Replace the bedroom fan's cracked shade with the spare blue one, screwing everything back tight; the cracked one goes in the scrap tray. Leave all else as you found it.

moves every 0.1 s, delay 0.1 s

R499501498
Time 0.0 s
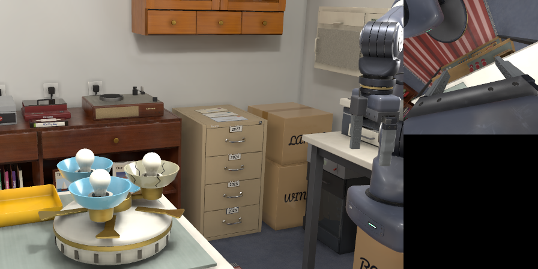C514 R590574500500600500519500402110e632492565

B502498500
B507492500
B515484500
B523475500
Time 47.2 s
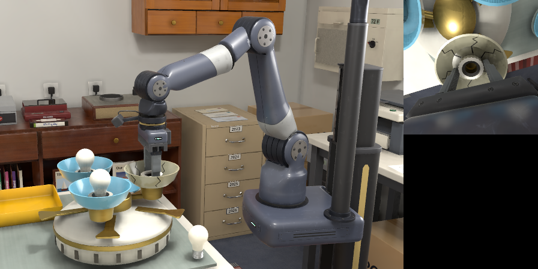C514 R474609557500600500461500592063e539521603

R500500501500504500500
R500501501500523500500
R500501501500544500500
R500500501500555500500
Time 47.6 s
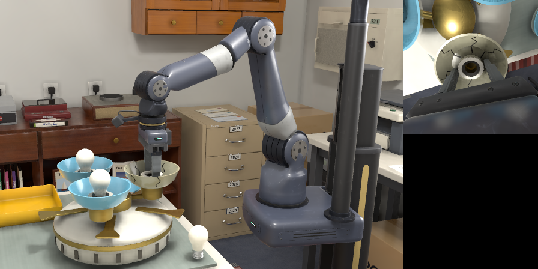C514 R474609557500600500494500600063e539521603

R501500501500556500500
R501501501500556501500
R501501501500556501500
R500500501500555500500
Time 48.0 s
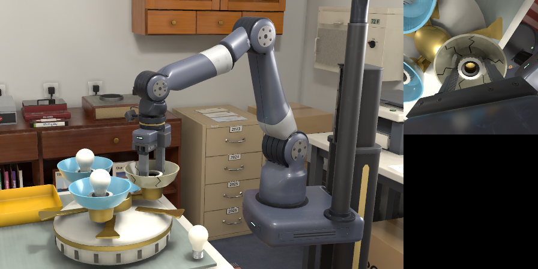C514 R474609557500600501562500578063e539521603

R500500501499556500500
R500501501499556500500
R501501501500556500500
R501501500500556500500
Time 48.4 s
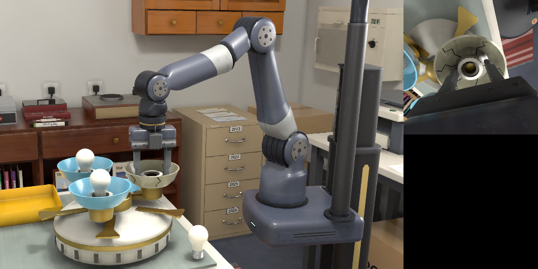C514 R474608557500600500600500506063e539521603

R501501500500556500500
R500500501500556500500
R500500501500556500500
R500501501500556500500
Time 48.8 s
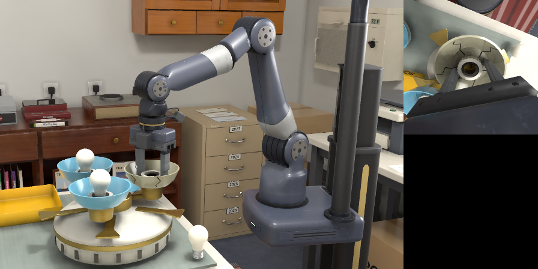C514 R474608557500600501564500424063e539521603

R501501501500556500500
R501501501499556501500
R501500501499556501500
R500500501500556500500
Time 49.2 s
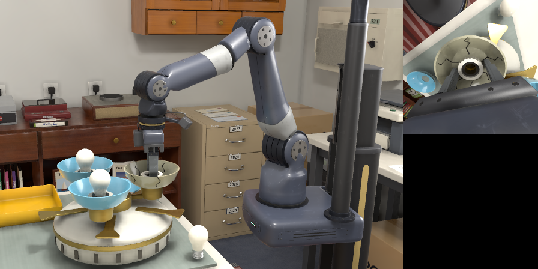C514 R474609557499600500496500400063e539521603

R500501501500555500500
R500501501500556500500
R501500501499556500500
R501501501499556500500
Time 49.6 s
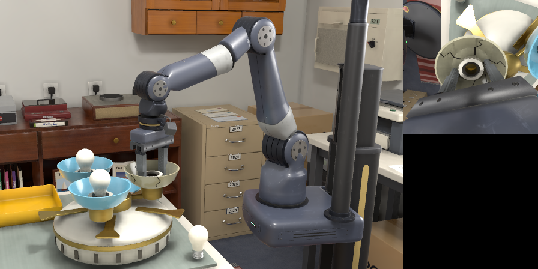C514 R474608557500600500424500435063e539521603

R501501501500557500500
R500501501500557500500
R500500501500556501500
R500500501500555501500
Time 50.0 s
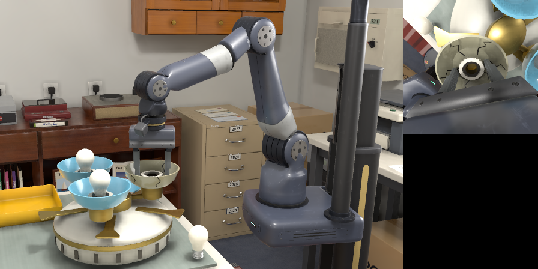C514 R474609557500600500401500514063e539521603

R501501501500552500500
R500501501500533500500
R500501501500512500500
hold
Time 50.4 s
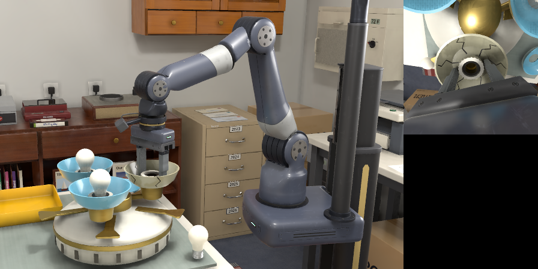C514 R474609557500600500427500568063e539521603

R501500501500500500484
hold
hold
R501501500
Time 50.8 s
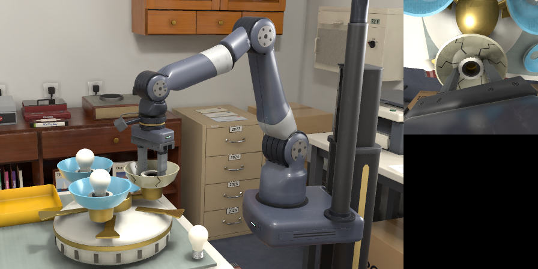C514 R473608557500600501427499568054e539521603

hold
hold
R501501500499476500490
R501501500500453500500
R501501500500445500500
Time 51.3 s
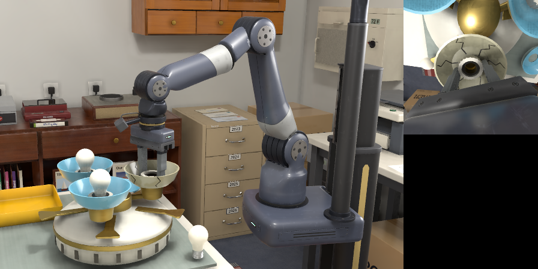C514 R473608557500600500413499549053e539521603

R501501500500443499500
R501501500500443499500
R502501500500444499500
R502501500500444499500
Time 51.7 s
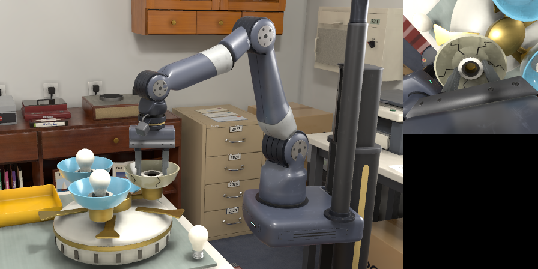C514 R473608557499600500409499459053e539521603

R502501500500443499500
R502501500500443499500
R502501500500443499500
R502501500501444499500
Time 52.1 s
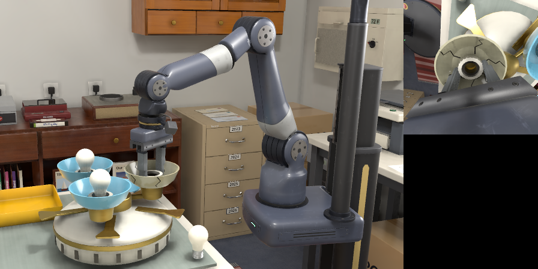C514 R473608557499600500459499409053e539521603

R502501500501443500500
R502501501501443500500
R502501501501443500500
R502501501501444500500
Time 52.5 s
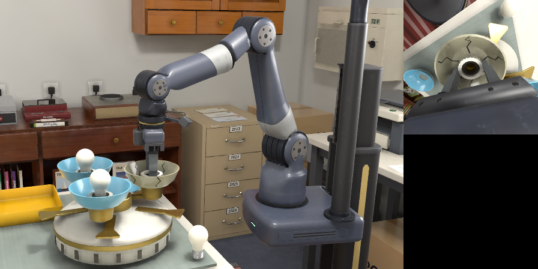C514 R473608557499600499550500413053e539521603

R502501501501443500500
R502501501501443500500
R502501501501443500500
R502501501501443501500
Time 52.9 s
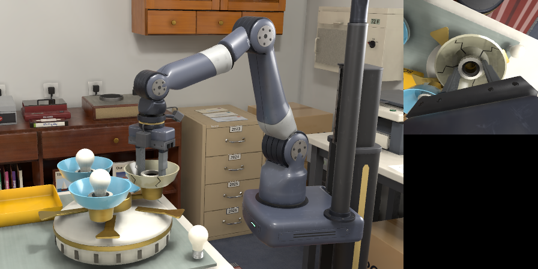C514 R473608557500600499598499479053e539521603

R502501501501443501500
R502501501501444501500
R501501501500444501500
R501501501500443501500
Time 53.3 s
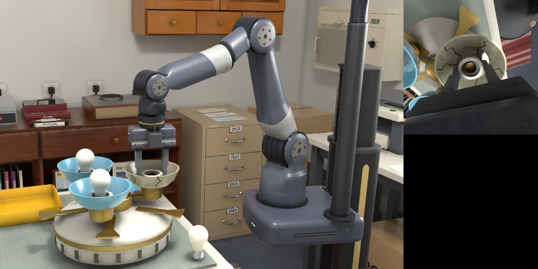C514 R473608557500600500581500558053e539521603

R501501501500443501500
R501501501500444500500
R501501501500445500500
R501501501500444500500
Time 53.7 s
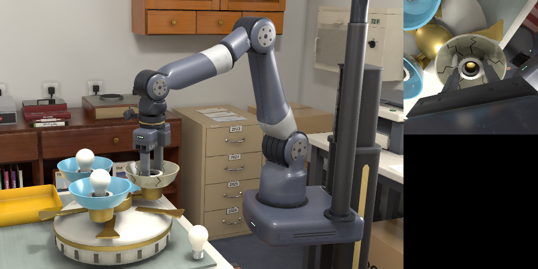C514 R474608557500600500511500599053e539521603

R501501501500448500510
R501501500500467500509
R501501500500488500500
hold
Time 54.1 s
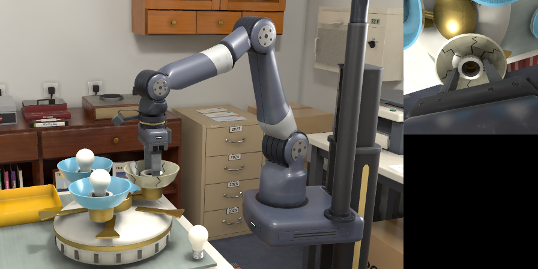C514 R474608557500600501462499592062e539521603

R500500501500504500500
R500500501500522500500
R500501501499540500500
R501501502499549500500
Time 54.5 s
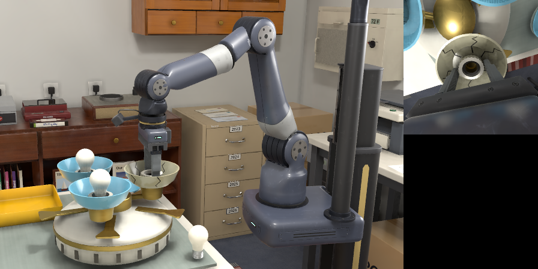C514 R474608557500600501482499598062e539521603

R501500502500551500500
R500500501500551500500
R500501500500551500500
R500501501500551500500
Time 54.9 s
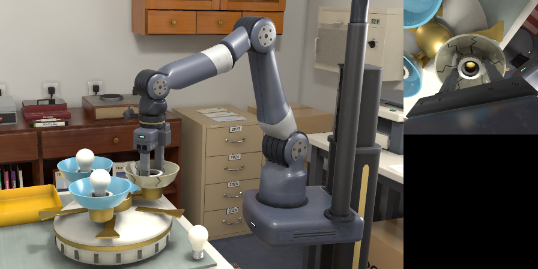C514 R474608557500600500563500578062e539521603

R501501501500551500500
R501501501500551500500
R501500501500552500500
R500500501500551500500
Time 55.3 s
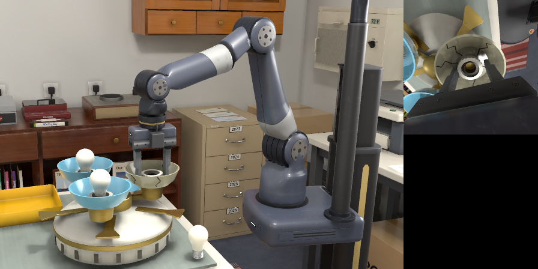C514 R474608557500600500597500522062e539521603

R500501501500548501500
R500501501500530500500
hold
hold
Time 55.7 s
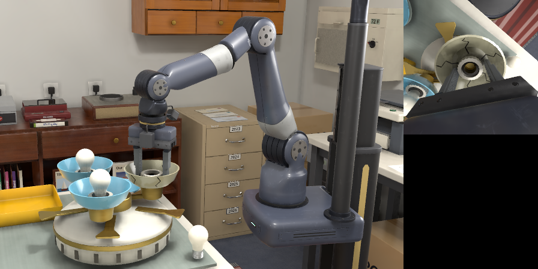C514 R474608557500600500594500467062e539521603

R501501501500500500485
hold
hold
hold
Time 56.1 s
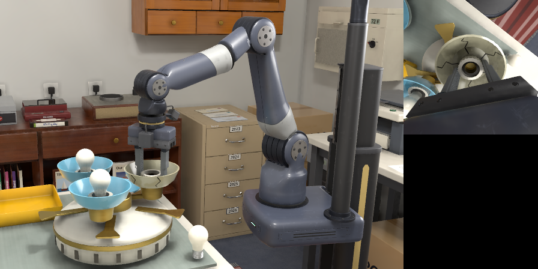C514 R473608557500600501594500467053e539521603

R501500500500496500500
R501500500500478500500
R501500500500460500490
R502499500500451500500
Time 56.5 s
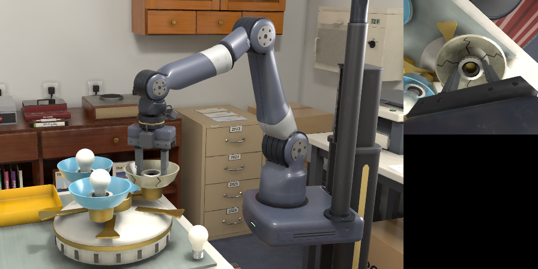C514 R473608557500600501600500497053e539521603

R502499500500448500500
R502498500500448500500
R502498501500448500500
R502498501500447499500
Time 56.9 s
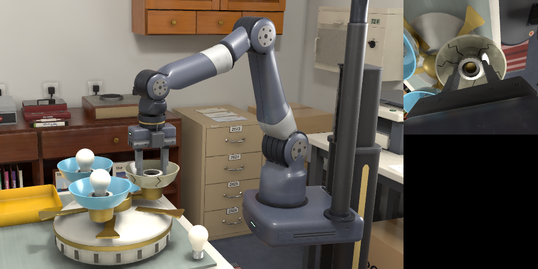C514 R473608557499600500574500567053e540521603

R502497501500448499500
R502497500500448500500
R502497500500448500500
R502496500500448499500
